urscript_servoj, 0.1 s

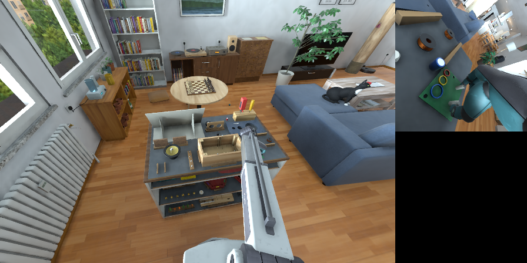R joints 11 77 211 -41 -80 74, 690 -242 44, -27 -4 -96, 15 -99 0, 24, tips 15 16 122, 15 77 123, 7 33 78, -8 29 70, -17 30 61. Torso joints 694. Base. Camera 37 173 879, 73 2 -69, 2 -100 0
servoj([0.1872, 1.3466, 0.211, -0.7082, -1.4009, 1.2848])
rq_move(189)
set_thumb([0.015, 0.016, 0.122])
set_index([0.015, 0.077, 0.123])
set_middle([0.007, 0.033, 0.078])
set_ring([-0.008, 0.029, 0.070])
set_little([-0.017, 0.030, 0.061])
set_torso([0.694])
set_base([0.000, 0.000, 0.0000])

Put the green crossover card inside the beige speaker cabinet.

servoj([0.1869, 1.3720, 0.207, -0.7056, -1.4201, 1.2680])
rq_move(230)
set_thumb([0.017, 0.038, 0.117])
set_index([0.017, 0.055, 0.120])
set_middle([0.007, 0.032, 0.074])
set_ring([-0.008, 0.028, 0.066])
set_little([-0.016, 0.030, 0.059])
